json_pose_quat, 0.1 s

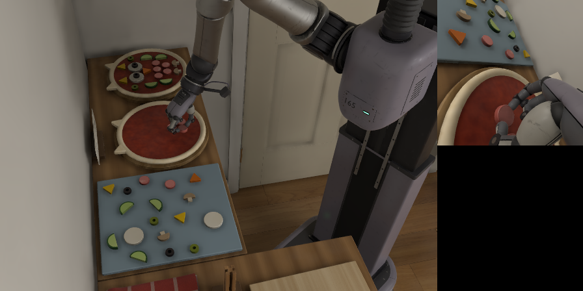R 343 -378 50, 0 0 -100, 100 0 0, 12, tips 14 22 91, 15 55 92, 5 38 53, -8 35 47. Base. Camera 929 390 987, -48 -50 -72, -73 68 1
{"arm": {"position": [0.343, -0.378, 0.050], "rotation": [0.001, 0.707, 0.707, 0.001], "gripper": 0.012, "thumb": [0.014, 0.022, 0.091], "index": [0.015, 0.055, 0.092], "middle": [0.005, 0.038, 0.053], "ring": [-0.008, 0.035, 0.047]}, "base": [0.000, 0.000, 0.000]}

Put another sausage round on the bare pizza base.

{"arm": {"position": [0.327, -0.397, 0.037], "rotation": [0.000, 0.708, 0.707, -0.001], "gripper": 0.000, "thumb": [0.015, 0.027, 0.089], "index": [0.016, 0.049, 0.089], "middle": [0.005, 0.037, 0.053], "ring": [-0.008, 0.035, 0.048]}}
